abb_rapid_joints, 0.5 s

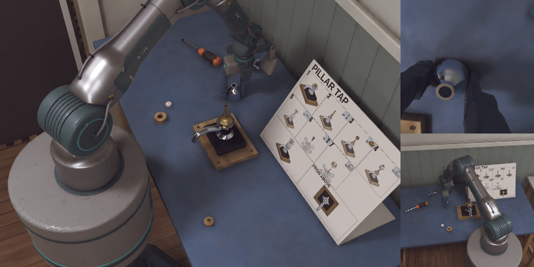R joints -25 58 87 0 35 124, 584 264 838, -1 0 -100, 99 -15 -1, 50. Torso joints 270. Base. Camera 31 -766 2000, 23 60 -77, 93 -37 -1
MoveAbsJ [-25.4,58.3,87.2,0.5,34.6,123.8], vmax, fine, tool0;
g_MoveTo 49.7;
Set_torso [270.3];
Set_base [0.0,0.0,0.0];

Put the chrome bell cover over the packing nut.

MoveAbsJ [-23.9,48.4,94.6,0.4,37.1,121.9], vmax, fine, tool0;
g_MoveTo 40.0;
